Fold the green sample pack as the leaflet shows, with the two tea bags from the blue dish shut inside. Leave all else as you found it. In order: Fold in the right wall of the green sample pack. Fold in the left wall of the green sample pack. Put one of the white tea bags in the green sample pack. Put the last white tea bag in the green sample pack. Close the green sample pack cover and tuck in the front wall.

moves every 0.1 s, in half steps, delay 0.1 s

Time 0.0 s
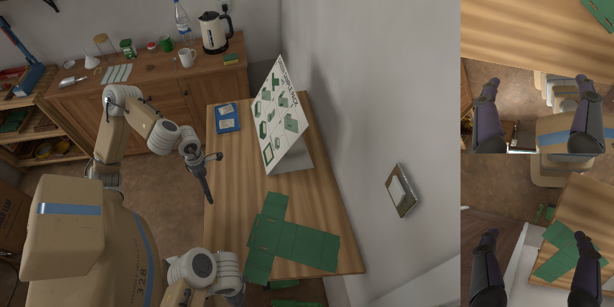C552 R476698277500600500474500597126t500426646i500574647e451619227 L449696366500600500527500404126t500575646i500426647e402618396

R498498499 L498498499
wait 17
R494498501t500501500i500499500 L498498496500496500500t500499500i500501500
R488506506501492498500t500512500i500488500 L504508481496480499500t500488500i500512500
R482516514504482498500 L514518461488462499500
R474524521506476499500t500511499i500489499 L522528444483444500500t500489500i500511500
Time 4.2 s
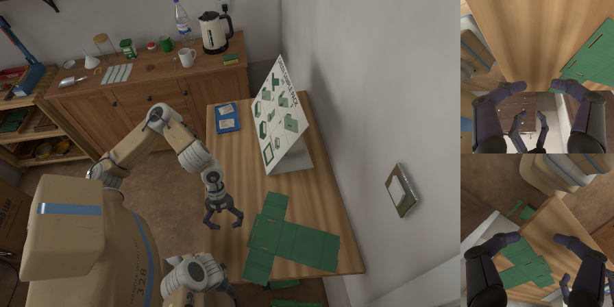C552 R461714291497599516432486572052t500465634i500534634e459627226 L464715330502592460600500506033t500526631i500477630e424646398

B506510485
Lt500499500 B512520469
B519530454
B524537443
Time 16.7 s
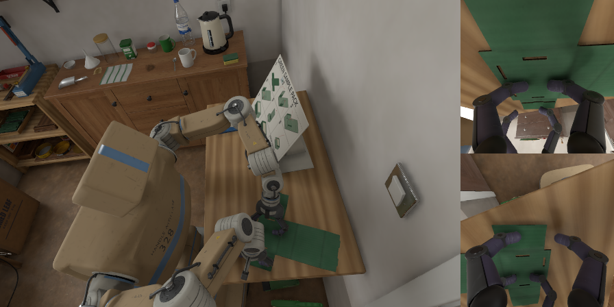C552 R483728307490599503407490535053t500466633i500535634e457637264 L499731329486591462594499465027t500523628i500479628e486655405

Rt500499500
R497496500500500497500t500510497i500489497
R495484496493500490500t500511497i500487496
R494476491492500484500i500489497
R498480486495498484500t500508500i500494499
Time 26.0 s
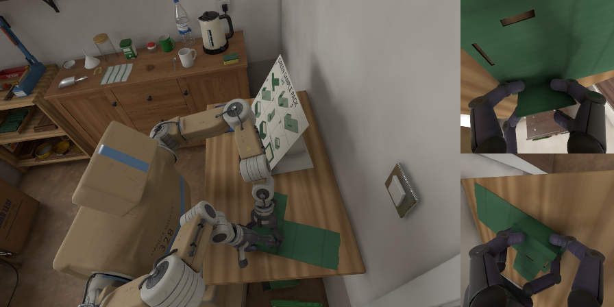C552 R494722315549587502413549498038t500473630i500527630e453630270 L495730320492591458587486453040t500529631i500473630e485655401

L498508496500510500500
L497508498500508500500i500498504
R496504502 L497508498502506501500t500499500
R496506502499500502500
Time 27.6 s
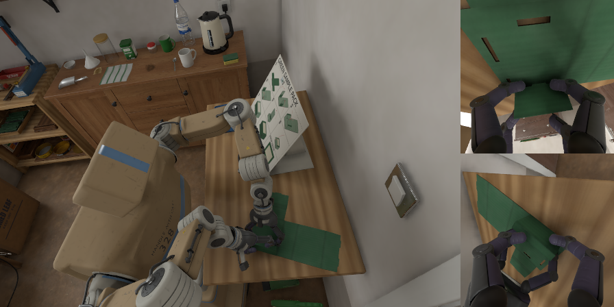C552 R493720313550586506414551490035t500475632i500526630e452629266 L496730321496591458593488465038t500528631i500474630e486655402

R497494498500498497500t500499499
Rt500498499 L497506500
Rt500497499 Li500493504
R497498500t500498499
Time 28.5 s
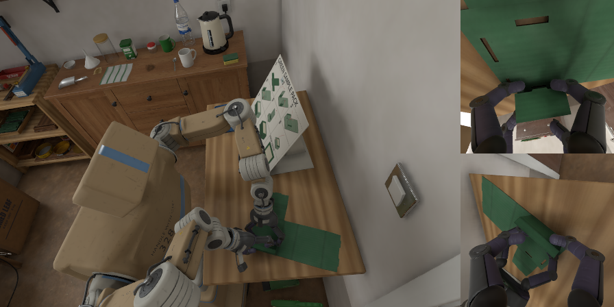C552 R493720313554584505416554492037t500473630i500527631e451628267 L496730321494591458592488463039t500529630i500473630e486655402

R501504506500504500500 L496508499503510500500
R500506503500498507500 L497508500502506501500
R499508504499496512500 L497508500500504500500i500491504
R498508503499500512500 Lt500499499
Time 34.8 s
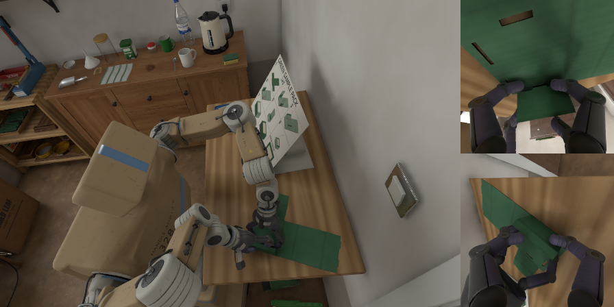C552 R493721314553585503415553495038t500473629i500527630e452629270 L495730320488591461586490450041t500529630i500471630e485655398

R499512502500502510500 L496508502502500501500t500499499
R498512503500502507500t500501502
R498512503501502506500t500501503 L497508500
R498512503i500500502
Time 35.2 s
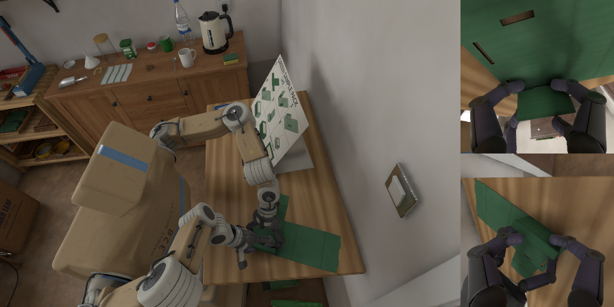C552 R493721313548588502412548495038t500472628i500526630e452629269 L495730320486591462586492450040t500529630i500472630e485655397

Rt500502504 Li500490506
Lt500498498
Rt500503504
Rt500503504 Lt500497498
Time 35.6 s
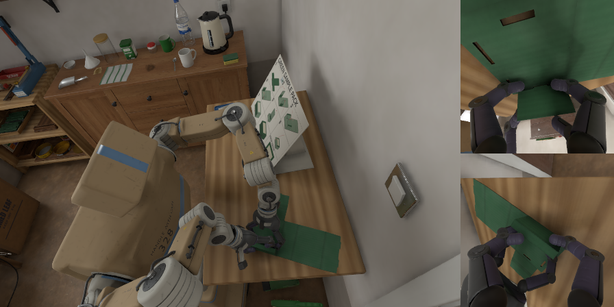C552 R493721313548588502412548496038t500472629i500526630e452629269 L495731320486591462586493450040t500529631i500472629e485655397

Li500489507
Rt500503504
Lt500497497
hold
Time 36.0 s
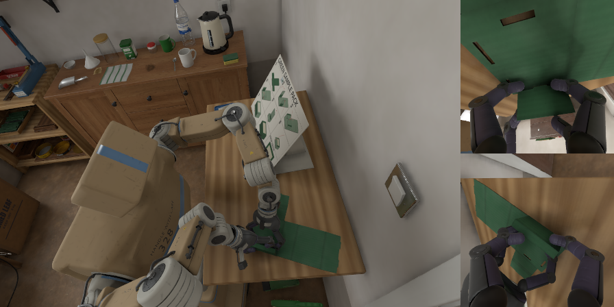C552 R493721313548588502412548495038t500473630i500527631e452629269 L495731320485592462586493450040t500529631i500472629e485655397

hold
R500512507500502503500 Li500488508
R500512510500504503500 L497506500498504496500
Lt500496497
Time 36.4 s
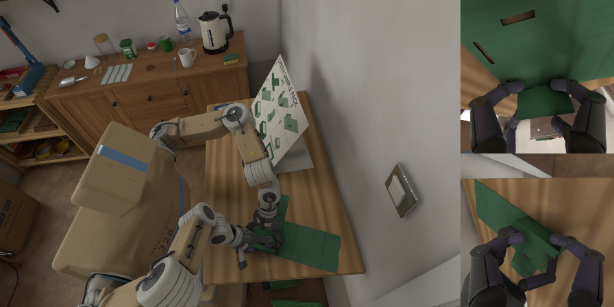C552 R493721313548588501412548496038t500473630i500527631e452629269 L495731320485592463586494450040t500529631i500472629e485655397

R500514510502504504500
Lt500496496
R500516507501504506500
R498520506
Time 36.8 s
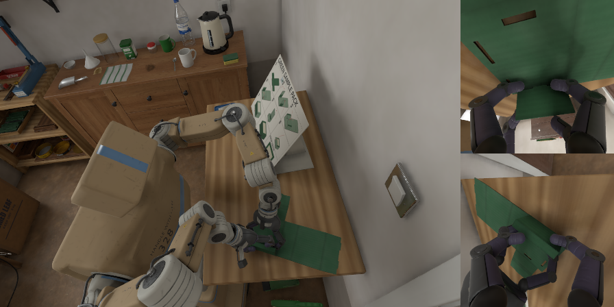C552 R493721314548588501412548497038t500473630i500528631e452629270 L495731320485592463586494449040t500529631i500472629e485655396

R499522504502504507500i500498500 Li500487508
R498522503502502507500
Ri500497500 Li500487509
Li500486509
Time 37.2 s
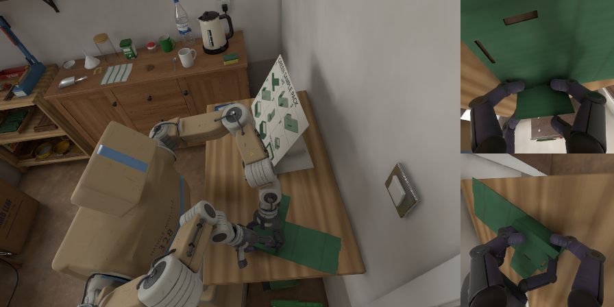C552 R493721314547588501412547497038t500473629i500528631e453630270 L495731320484592464586495449040t500529631i500473629e485655396

hold
hold
Rt500502503i500496500 L497504498t500495495
R498516506500502503500
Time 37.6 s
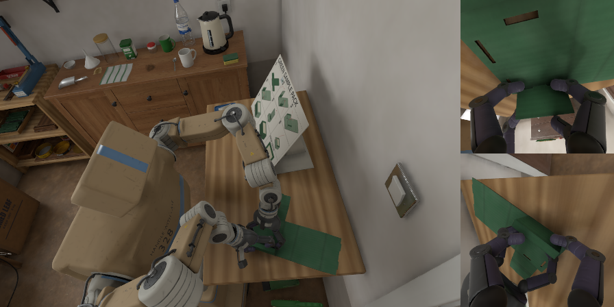C552 R493722314547588501412547498039t500473629i500528631e453630270 L495731320484592464586495449040t500529631i500473629e485655396

R498508509500506500500t500503503 L497504498493502492500
R498502509501508498500
R498502509i500495499 Li500486509
R498506509
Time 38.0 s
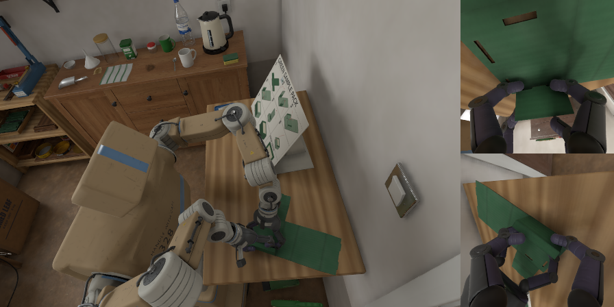C552 R493721314549587499413549500039t500474629i500529632e452629271 L495730320485592463586494449040t500528629i500471630e485654397

R498508509500500503500i500493497
Li500487508
Rt500502502i500492496 L494506498496504495500t500497497
R498510506504502505500
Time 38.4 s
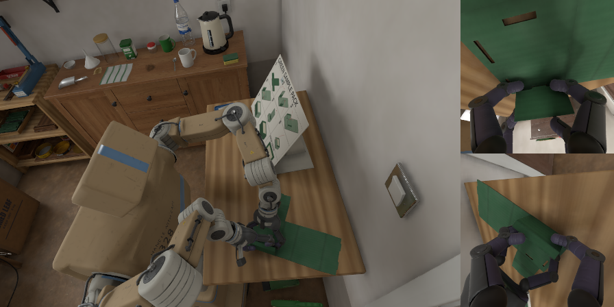C552 R493721314549587499413549499040t500473630i500529633e452629272 L495730320485592463586493449040t500528629i500471630e485654397

R496512505i500491496 Lt500497498
Ri500491495
Ri500490495 Li500488508
R498510506501502506500
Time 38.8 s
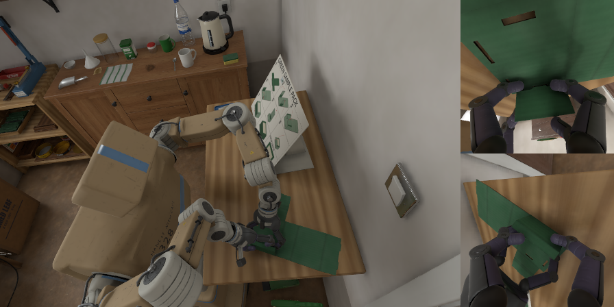C552 R493721314549587499413549500040t500473629i500529632e452629271 L495730320485592463585493449040t500528629i500471630e485654397

Ri500490495
Ri500490494
R496510505t500504502i500489494 L494506498496504495500t500497498
L495506496496508495500
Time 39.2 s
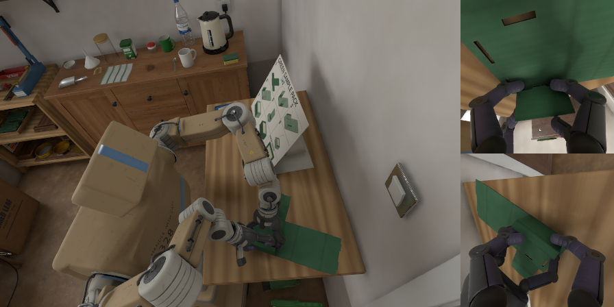C552 R493721314548588499412548499040t500472629i500528632e452629272 L495730320485592463585493448040t500528630i500472630e485654397

R496510505502504504500i500489494 L495506496495512494500
L494506495495512494500
R496512505502504504500i500489494 L495506496496508495500
R496514505504504505500t500505501
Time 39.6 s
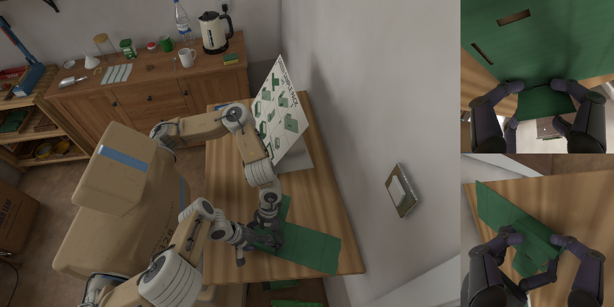C552 R493721315548588499412548500038t500472629i500527630e452629272 L495730320484592463582492443040t500528630i500472631e485654396

R500510500i500493497 L496510499498504496500t500499499
R498512499501500506500i500498500 L496512499500502497500
R497514498500500507500i500500502 L496512499501502498500t500501501i500489506
R497514498i500501502
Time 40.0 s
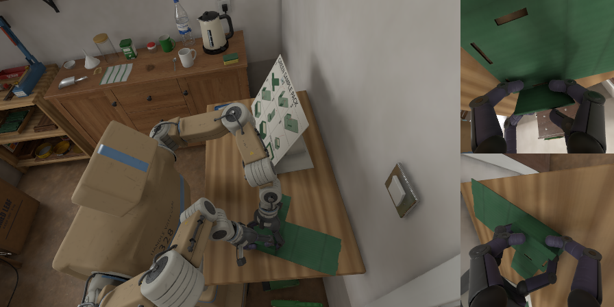C552 R493722315547589499412547502030t500474629i500520626e453630272 L495730320484592463581491442038t500526628i500471632e485654396

R498498499500500500500i500503503 L498498499500500500500t500502501i500490505
Rt500503503i500504504 Lt500502501
Ri500505503 Lt500502501
Rt500500502i500505503 Li500493502
